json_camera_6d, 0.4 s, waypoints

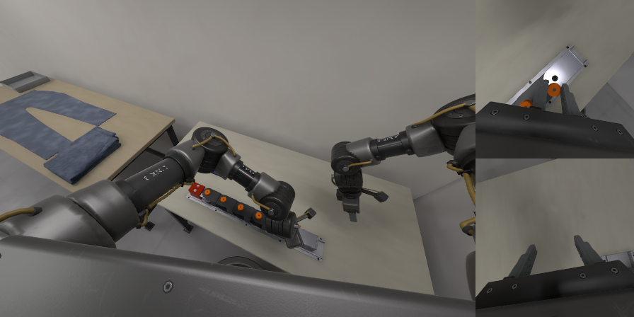R 464 204 635, 48 70 53, -42 71 -56, 74. L 220 282 603, 47 48 74, 16 78 -61, 24. Base. Camera 745, 0 -62 -79
{"right": {"position": [0.464, 0.204, 0.635], "rotation": [0.771, -0.044, -0.635, -0.420, 0.715, -0.560], "gripper": 0.074}, "left": {"position": [0.220, 0.282, 0.603], "rotation": [0.868, -0.402, -0.291, 0.156, 0.778, -0.608], "gripper": 0.024}, "base": [0.000, 0.000, 0.000]}

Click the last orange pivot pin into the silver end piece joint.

{"right": {"position": [0.464, 0.204, 0.635], "rotation": [0.771, -0.044, -0.635, -0.420, 0.715, -0.559], "gripper": 0.074}, "left": {"position": [0.230, 0.282, 0.605], "rotation": [0.868, -0.402, -0.290, 0.157, 0.778, -0.608], "gripper": 0.013}, "base": [0.000, 0.000, 0.000]}
